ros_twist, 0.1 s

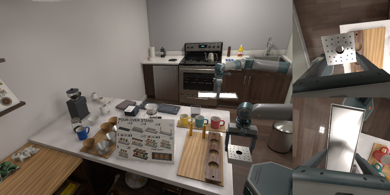R 659 53 183, 0 0 -100, -41 91 0, 117. L 326 712 193, 0 0 -100, 95 33 0, 108. Base. Camera 230 1539 923, 60 -67 -45, -77 -63 -10

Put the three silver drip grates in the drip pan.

right_twist: {linear: {x: 0.000, y: 0.000, z: 0.000}, angular: {x: 0.00, y: 0.00, z: 0.00}}
right_gripper: {position: 0.107}
left_twist: {linear: {x: 0.000, y: 0.000, z: 0.000}, angular: {x: 0.00, y: 0.00, z: 0.00}}
left_gripper: {position: 0.097}
cmd_vel: {linear: {x: 0.034, y: -0.070}, angular: {z: 0.06}}
